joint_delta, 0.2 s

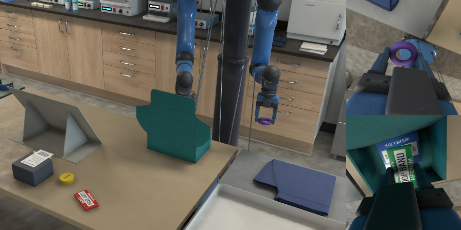R joints -27 15 85 -6 -92 31, 521 -18 121, 17 -2 -99, -9 -100 1, 54. L joints 25 -11 125 0 -110 -15, 339 339 167, 6 3 -100, 18 -98 -2, 66. Torso joints 795. Base. Camera 2003 719 1007, -79 -41 -45, -47 88 3

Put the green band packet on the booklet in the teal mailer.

R450545427499527507490 L500500500500500500490 B500500500
